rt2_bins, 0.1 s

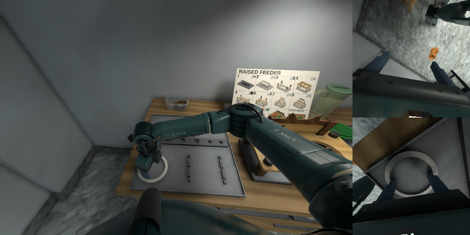R 389 41 19, 0 0 -100, 87 -50 0, 79. L 242 409 277, 1 0 -100, -98 -18 -1, 110. Base. Head -10 42. Camera 112 -14 534, 73 -12 -67, -17 -99 0

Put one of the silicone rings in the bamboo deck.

0 128 128 128 128 128 128 25 128 128 128 128 128 128 0 128 128 128 128 128
